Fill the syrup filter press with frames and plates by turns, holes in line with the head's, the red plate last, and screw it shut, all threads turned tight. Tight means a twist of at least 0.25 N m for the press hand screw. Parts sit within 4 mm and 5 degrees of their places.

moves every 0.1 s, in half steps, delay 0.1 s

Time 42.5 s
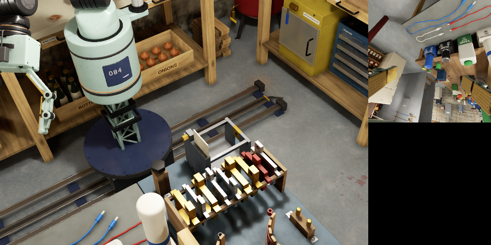C546 R374694435491564423600504492176e387562588

hold
B500503500
B500511500
B500523500
B500536500
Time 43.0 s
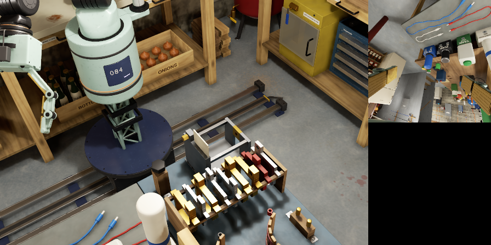C546 R376694436492564423600504492176e388562589

B500547500
B500555500
B500560500
B500564499
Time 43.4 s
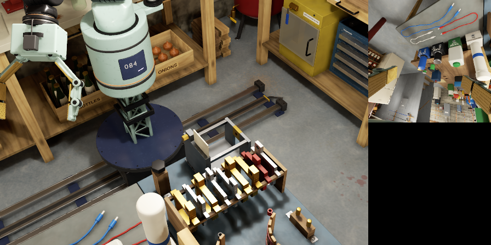C546 R393694446491564423600504492176e403562598

B500565499
B501564500
B501561500
B500555500
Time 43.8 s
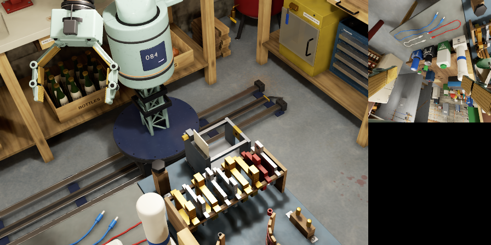C546 R415694460491564423600504492176e425562611

B499547500
B500537500
B500527500
B500515500
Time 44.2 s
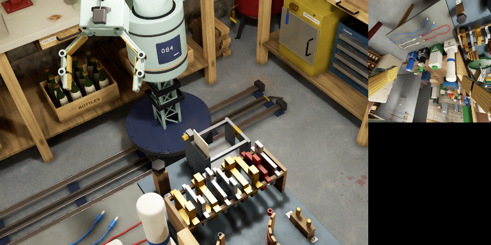C546 R431694470491563423600504492176e442562622

hold
hold
hold
hold
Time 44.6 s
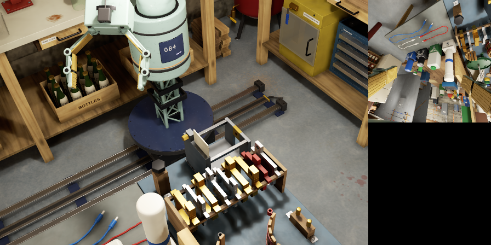C546 R432694471491564423600504492176e446562624

hold
hold
hold
R522510495502496501460
R547522489504492501460
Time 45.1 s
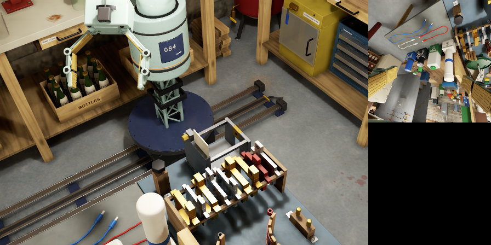C546 R432694471491564423600504492176e446562624

R580538480508482506460
R596544477514472511460
R589538479514468514460
R569526484513472513460
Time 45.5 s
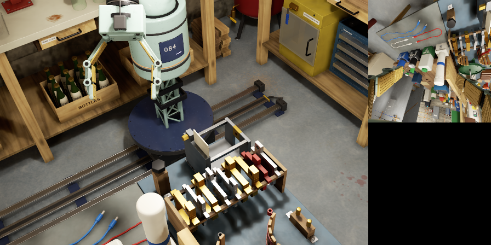C546 R446701467497568426600509504145e449565617

R558518488511476512460
R561518488511476512460
R572526484515466517460
R593536480520450524460
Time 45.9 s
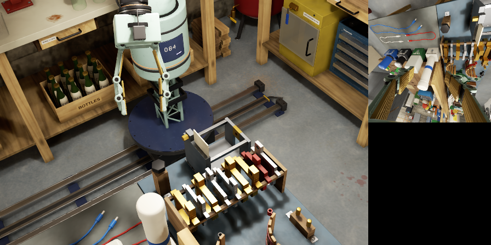C546 R456706465502573432597516521094e452567611

R615546475524436530471
R617552474526430531500
R615550475525426533500
R615552475524422530500
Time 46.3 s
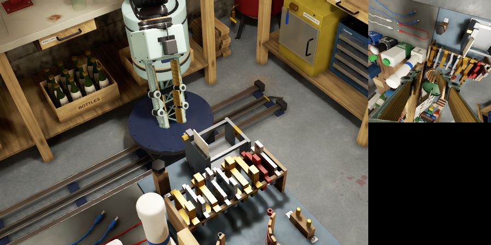C546 R478715460510585449574528561044e458574598

R615552475523420529500
R612552473521420528500
R614554474521422525500
R613552476518424522500
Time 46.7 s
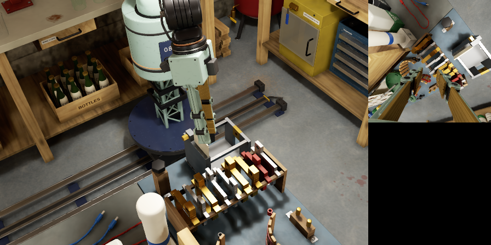C546 R501725454512595472523525594044e470588580

R608556475516430518500
R604562476516436515500
R580568480516444515500
R547564489516454513500
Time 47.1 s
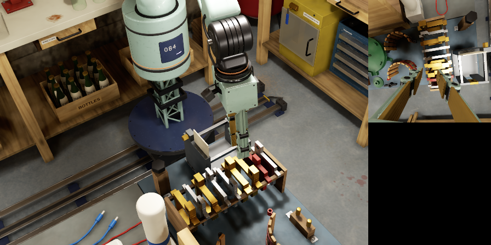C546 R523736449506599491471510595044e486609562

R517546495509470508500
R501522498504486501500
hold
R498498499
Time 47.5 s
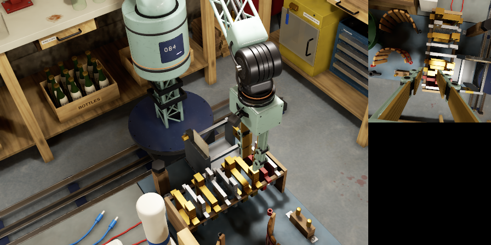C546 R529746448499600501449499586044e493623553

hold
R500514503
R501538508
R501566511498500499500
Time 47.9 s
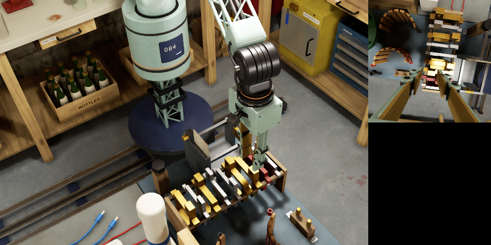C546 R529746448500600500449500586044e493623553

R501582511
R500578510
R501566506
R500546503
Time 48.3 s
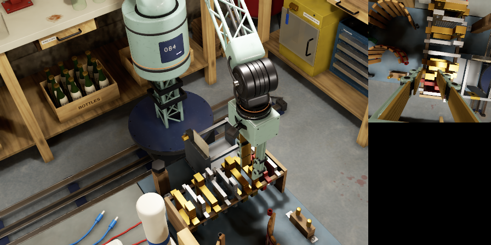C546 R529761450501600500449500586044e494626551

hold
R500502500
hold
hold
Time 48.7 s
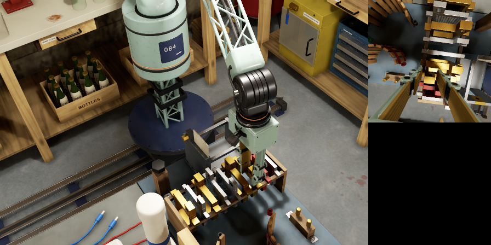C546 R529767450501600500449500586044e494628550

R500502500500500500474
R500500500
hold
hold
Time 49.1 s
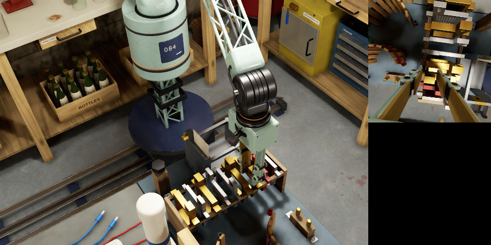C546 R529767450501600500449501586040e494628550

hold
hold
R500484500
R500458500
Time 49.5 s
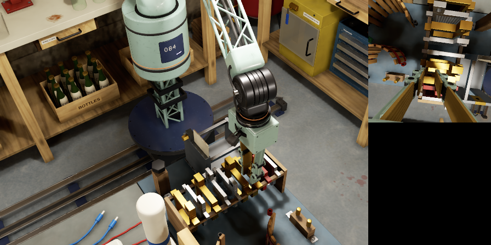C546 R529767450501600500449501586029e494628550

R500416500
R500380500
R500360500500498500500
R499356502500494500500
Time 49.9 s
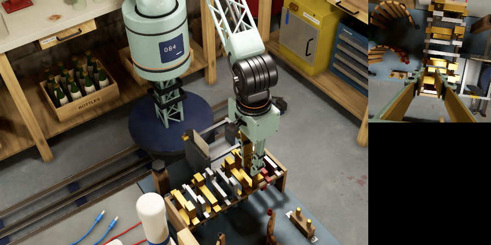C546 R529754450501600499449501586029e493622553

R490374512500476500500
R477408528502446501500
R468436543502424501500
R467460548503418500500
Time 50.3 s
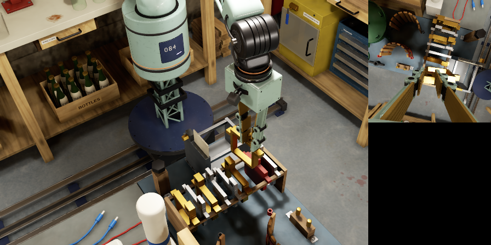C546 R527729453500600499433501574029e490611561

R465476549504418501500
R466488545506418502500
R465488546505416504500
R466488545505416504500
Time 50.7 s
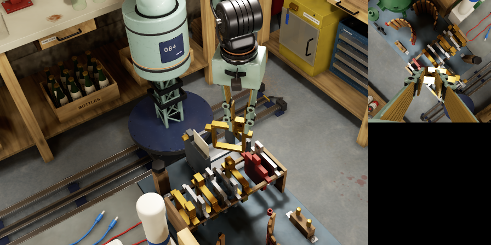C546 R520725463501600498403502524029e485600570

R467488548505416504500
R466488545503418503500
R465490546502418504500
R465488546502418504500
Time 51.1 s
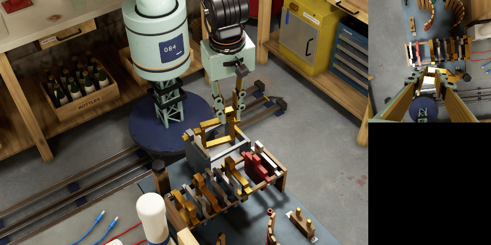C546 R514723472501600499406501465029e481593577

R467488548503416505500
R466488545503416505500
R466488545502416504500
R466488545500418503500
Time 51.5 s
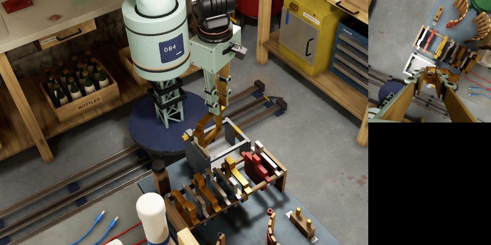C546 R507722481501600499443500418029e477586585

R466488545500420503500
R466490545499420504500
R466500545501420506500
R468508546499420504500
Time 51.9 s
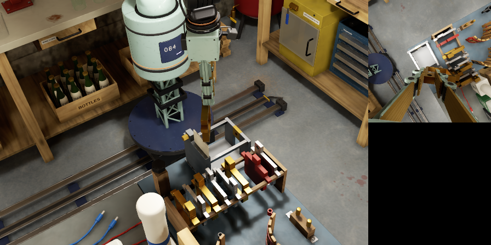C546 R500721490502600498498498400029e472580592

R471536539500430503500
R479574529500448503500
R487596516500468503500
R494586508
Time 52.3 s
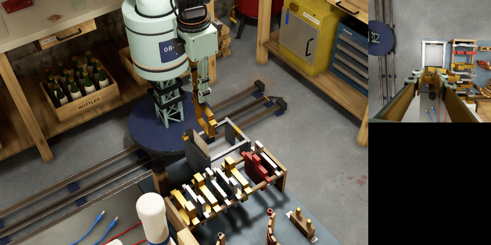C546 R495729498502600498546497411029e470578595

R497546503
R500516500
R502498501
hold
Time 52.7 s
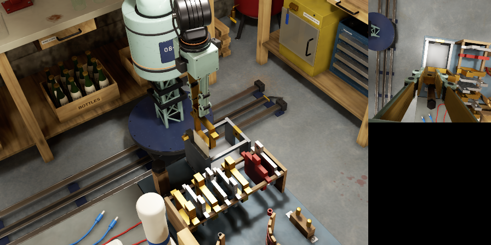C546 R494743499501600499551499414029e472582588

hold
R492512494
R486532489497498500500
R488560490
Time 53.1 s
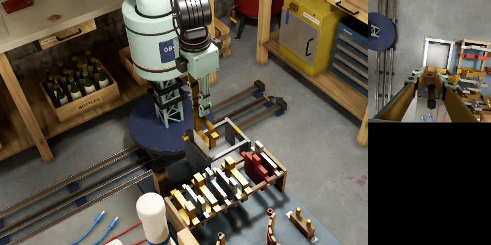C546 R494743499500600499551499414029e472583588

R494570498
R497570500
R497558500
R497546497
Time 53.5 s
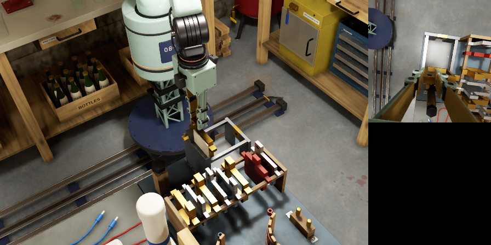C546 R492758498500600499552499414029e473589580

R495538496
R494524498
R496512499500500500515
hold
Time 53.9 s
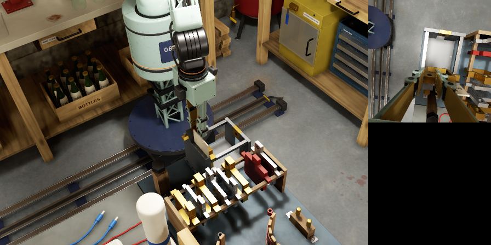C546 R491767497500600499552499415029e473593574

hold
hold
hold
hold
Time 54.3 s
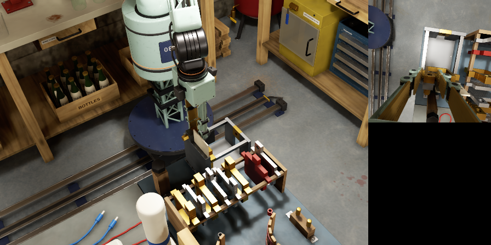C546 R491767497500600499552499414045e473593574

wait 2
R500476500
R501448498
R502412494
R507398482
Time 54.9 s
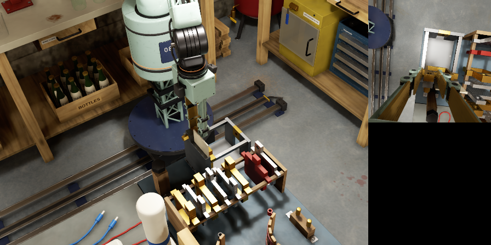C546 R491762497500600498552498415045e473591577

R522410448
R535440415
R545474390
R546488386
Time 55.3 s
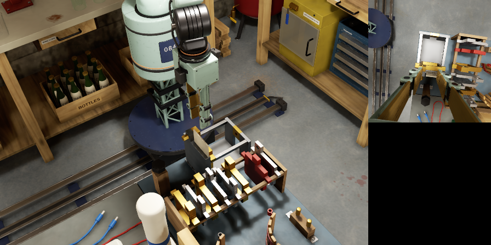C546 R494744488500600498552498414045e473588580

R549494383
R550498381
R547496381498500499500
R546502383
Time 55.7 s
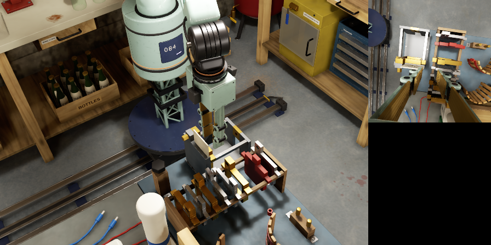C546 R502742467500600500552501414045e478603565

R543530393
R537564414
R523596446
R510612478
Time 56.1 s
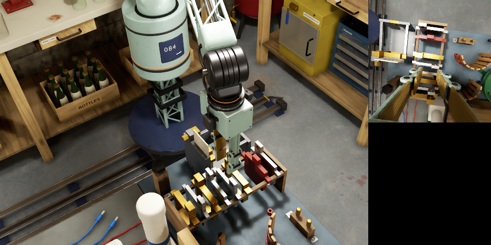C546 R512746443500600502552502414045e483623550

R503598497
R500572500
R499538502
hold
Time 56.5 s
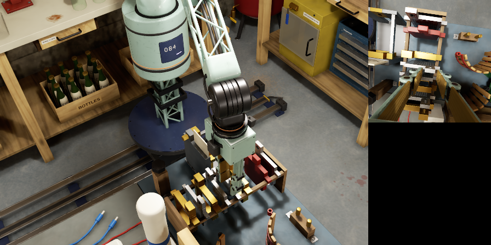C546 R513765440500600501552501414045e485633544

hold
hold
R500502500500500500474
hold
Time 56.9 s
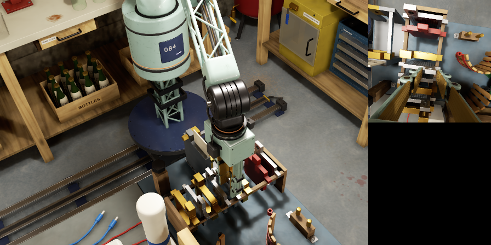C546 R513767441500600500552500414045e485632544

hold
hold
hold
hold
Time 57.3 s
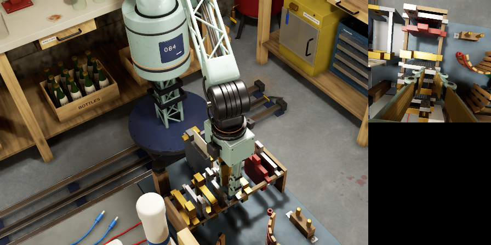C546 R513767441500600500552500414029e485632544

R500496500
R500470500
R500438500
R500394500
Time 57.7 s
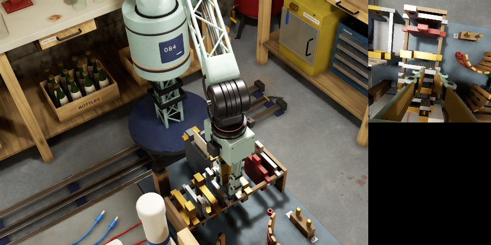C546 R513764440500600499552499414029e485631545

R500372500
R499358504502506501500
R498364512500518500500
R493394531500544500500
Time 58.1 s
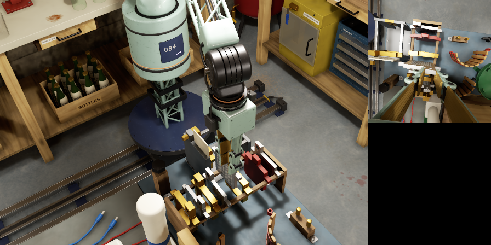C546 R513738441500600499549499413029e483622551

R488422547501570498500
R485452557503584500500
R483472559504586501500
R485490560504586501500
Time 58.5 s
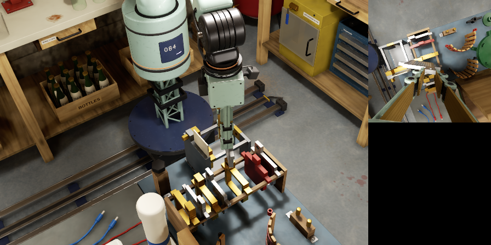C546 R510724451501600498502498400029e481608561

R485498560504586501500
R485500560506586499500
R486502558506586499500
R483502559506586499500
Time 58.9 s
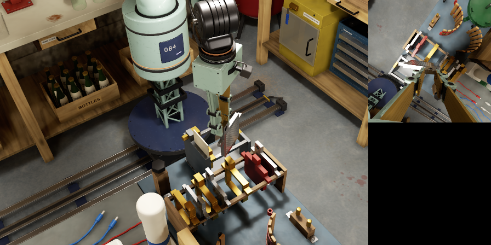C546 R507724463501600498443499418029e479598570

R486500558503586500500
R485502560504586498500
R485502560504586498500
R483502559504586498500
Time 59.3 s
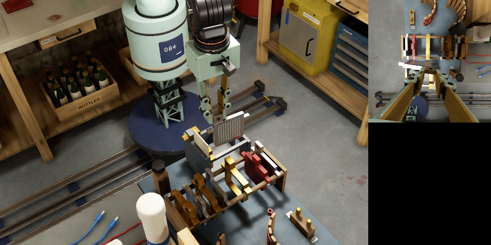C546 R505725473500600498409499459029e477590579

R485502560504586498500
R486502558504586498500
R483506559504586498500
R483510559504586498500
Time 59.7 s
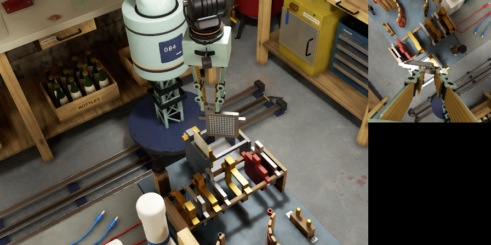C546 R502726487500600498404501527029e475584587

R485526560503586500500
R486546558503586500500
R488562550503572500500
R490564531501544498500
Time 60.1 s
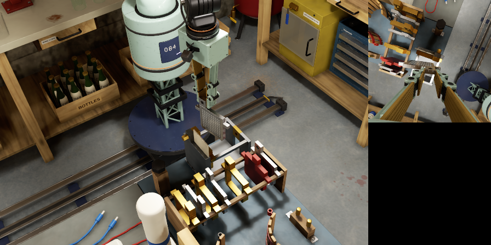C546 R499734499499600498437501578029e473580592

R496550515501520498500
R497526503
R500504500
hold
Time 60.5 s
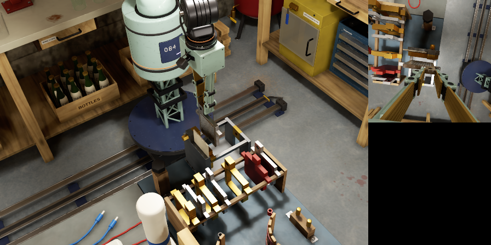C546 R498743502500600499448501586029e474582590

hold
R494514495
R485534490
R486562491
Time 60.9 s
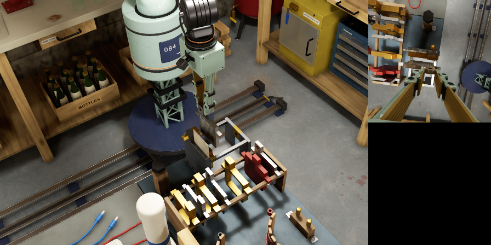C546 R497744501500600499448501586029e474582589

R493576497
R498574499
R497562497
R494548498
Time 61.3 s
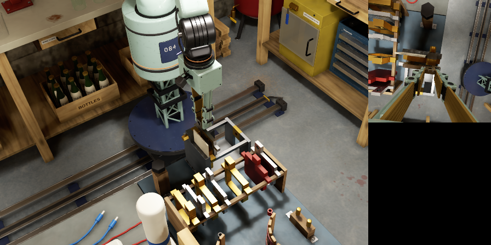C546 R496758500500600499448501586029e475588580

R494542498
R494524498
R495512496500500500515
hold
